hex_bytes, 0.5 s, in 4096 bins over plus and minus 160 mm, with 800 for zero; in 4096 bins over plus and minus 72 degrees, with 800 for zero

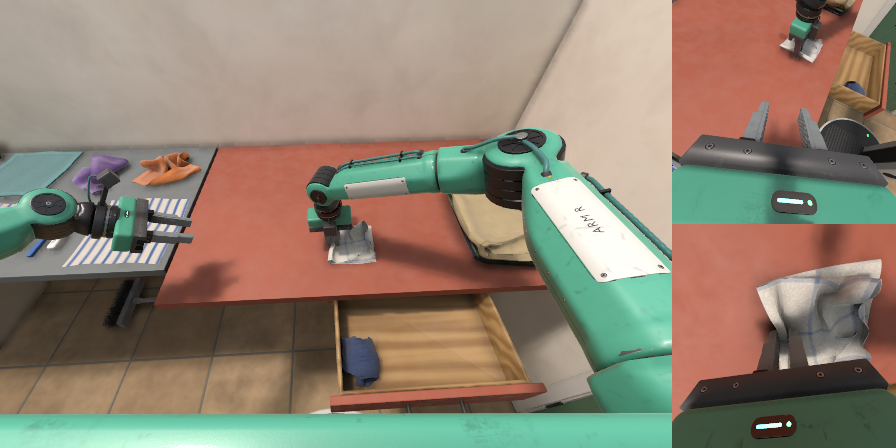R -7 611 478, 8 100 0, 100 -8 3, 13. L -330 453 385, 76 57 32, 39 0 -92, 41. Base. Head 0 48. Camera 1445, 0 75 67, 100 0 0

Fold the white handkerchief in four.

8068868087FE7FD7FFF4F800800800800800800A10800800800800800
